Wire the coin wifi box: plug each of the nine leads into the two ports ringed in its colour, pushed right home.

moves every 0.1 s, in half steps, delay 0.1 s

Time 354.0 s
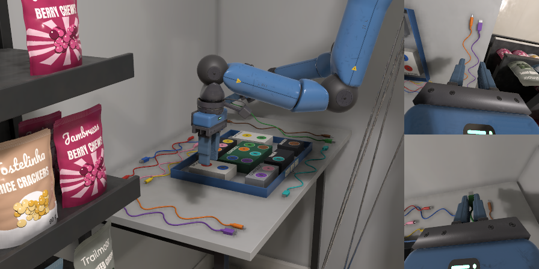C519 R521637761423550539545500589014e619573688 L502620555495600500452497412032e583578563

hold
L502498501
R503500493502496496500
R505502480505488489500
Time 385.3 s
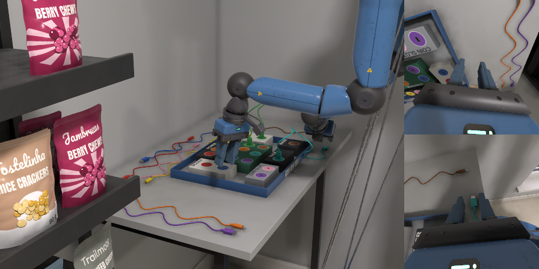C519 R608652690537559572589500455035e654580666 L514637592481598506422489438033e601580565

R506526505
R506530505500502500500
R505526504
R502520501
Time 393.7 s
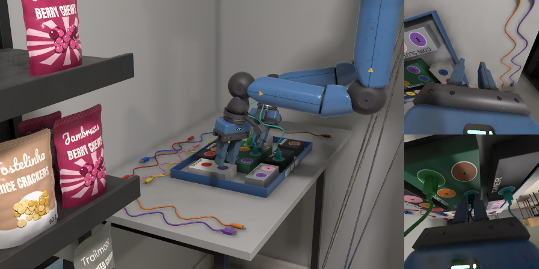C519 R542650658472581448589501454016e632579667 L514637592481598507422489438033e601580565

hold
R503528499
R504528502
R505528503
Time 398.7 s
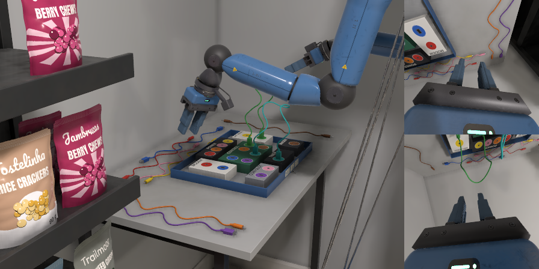C519 R569591690419550530459488410030e694563647 L487616601463592512426478437033e583578570

R459516549459534521500
R457516548459532521500
R458516547458532522500
R458518547457532522500
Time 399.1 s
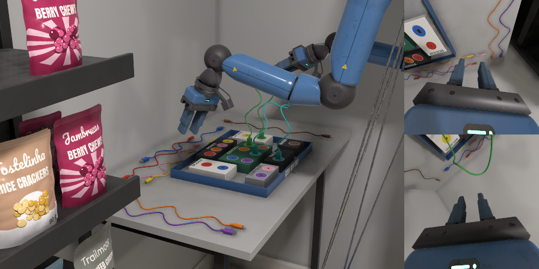C519 R560594701419547536443454432030e681570647 L487616601463592512426478437033e583578570

R457520548458532520500
R458520551458532520500
R460522552457532522500
R462522553457530522500
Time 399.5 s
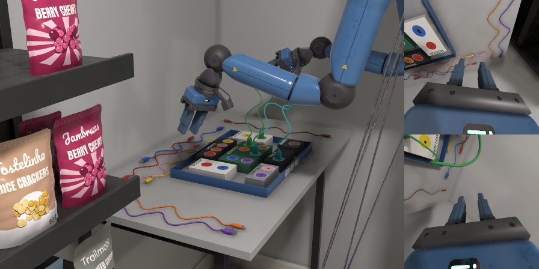C519 R550599712421547540440427467030e668576650 L487616601463592512426478437033e583578570

R466520553457530522500
R470518554456530523500
R473518553458530524500
R474520554458530522500
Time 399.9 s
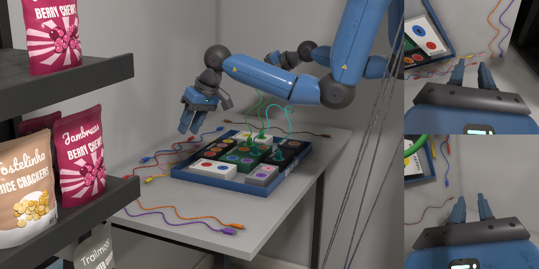C519 R543604724422547542452413508030e656579655 L487616601463592512426478437033e583578570

R476520555457530522500
R477520558456528523500
R479520559458528524500
R480520557458528524500
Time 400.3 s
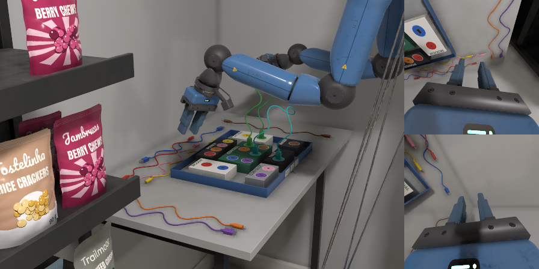C519 R537608737423547543474415546030e646580661 L487616601463592512426478437033e583578570

R480518557456528523500
R482518558456528523500
R482518558458528524500
R481518555458528524500
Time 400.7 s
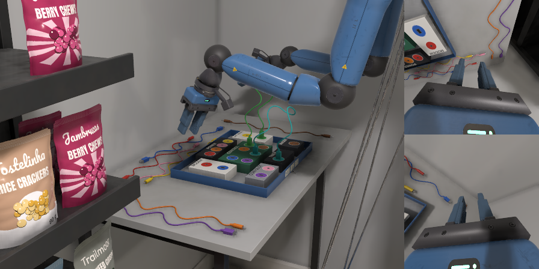C519 R532613750424548544502434575030e637580669 L487616601463592512426478437033e583578570

R483518556456528523500
R482518558456528523500
R483516556457528522500
R484516552459528521500
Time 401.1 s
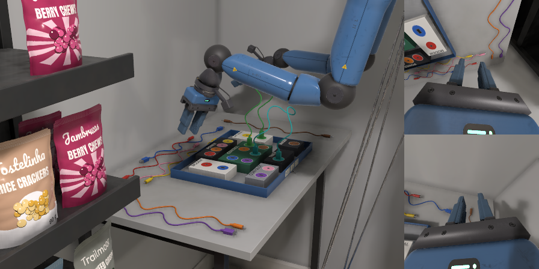C519 R528617763424548544530466589030e629578679 L487616601463592512426478437033e583578570

R488514550462526520500
R490510540468522516500
R493506530477516511500
R497504516488508507500
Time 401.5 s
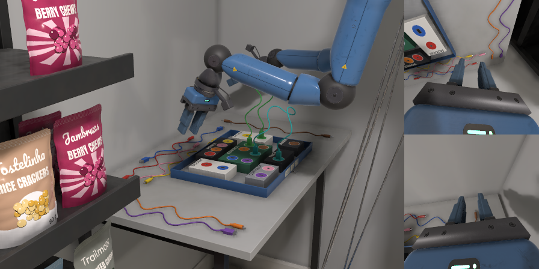C519 R525620773426550544549496587030e622574688 L487616601463592512425478437033e583578570

hold
hold
hold
hold
hold
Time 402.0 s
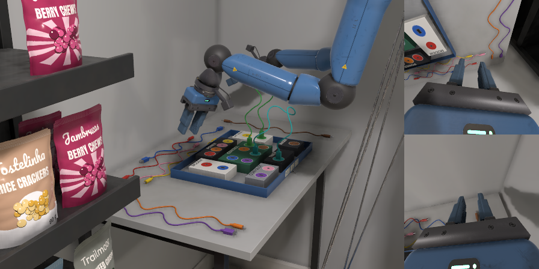C519 R525620774425550544551500586030e620573690 L487616601463592512426478437033e583578570

R500502500 L500502500
R500512500e500512500 L500512500e500512500
R500524500e500528500 L500526500e500528500
R500538500e500538500 L500538500e500538500
R500548500e497540501 L500546500e500540500
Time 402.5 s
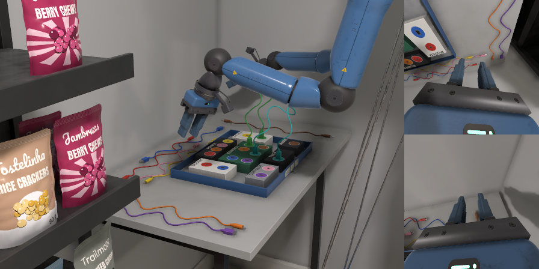C519 R525623774425550544551500586030e620576690 L487619601463592512426478437033e583581570

R500550500e497540501 L500550500e503540499
R500544500e499540502 L500544500e500540500
R500538500e500540500 L500538500e500540500
R500536500e500540500 L500536500e500540500
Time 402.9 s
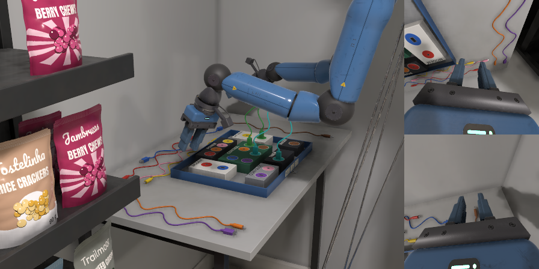C519 R525634774425550544551500586030e620585690 L487630601463592512425478437033e584590570

R501538498e500540500 L501540498e500540500
R500538500e500540500 L501538498e500540500
R500538500e500540500 L500538500e500540500
R500538500e500540500 L500538500e500540500
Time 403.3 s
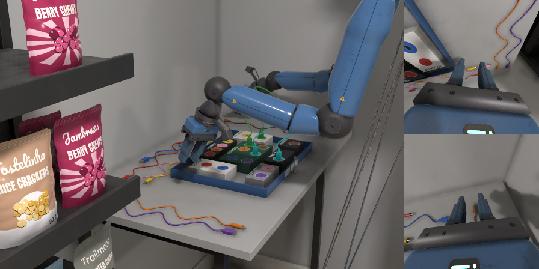C519 R525643774425550544551500586030e620594690 L487639600463592512425478437033e584599570

R500536500e501540498 L500536500e500540500
R500528500e501542498 L502528501e497540501
R500516500e502530496 L500516500e497528501
L500504500
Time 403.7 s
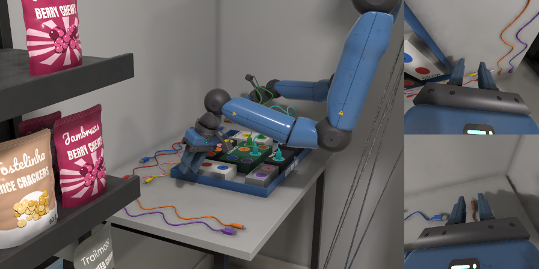C519 R525651774425550544551499586030e620603690 L487647601463592512426478437033e584608570

hold
hold
hold
hold
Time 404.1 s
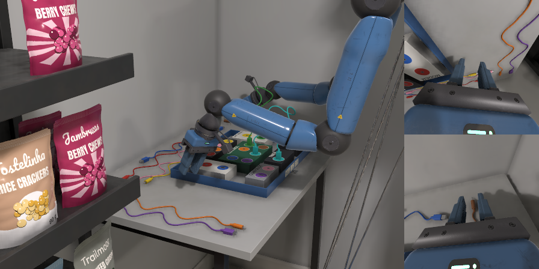C519 R525652774425550544551500586030e620605690 L487647601463592512426478437033e583610570

R497510501500498500500
R495522502498496499500
R492530503498494499500
R492534503500494500500
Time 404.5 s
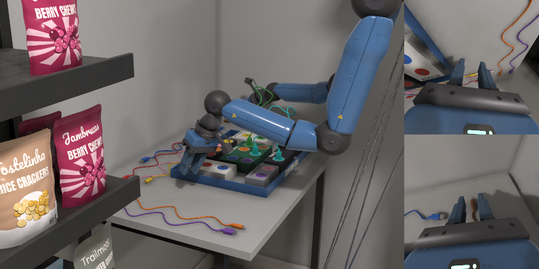C519 R524655775425550542549500587030e619604691 L487647601463592512426478437033e583610570

R494528504500496500500
R497522501
R500512500
R501508498
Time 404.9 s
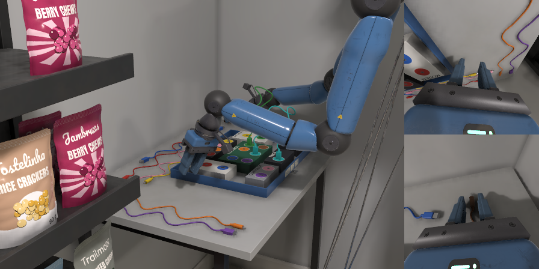C519 R523661775424550540547500588030e616601695 L487647601463592512425478437033e583610570

hold
hold
R500500500500500500470
hold
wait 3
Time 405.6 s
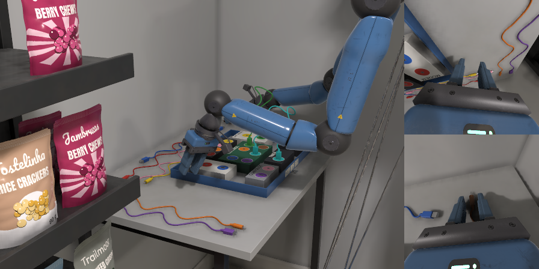C519 R523661775424550540547500588030e616601695 L487647601463592512426478437033e583610570

hold
hold
hold
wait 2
R501484498504496497500
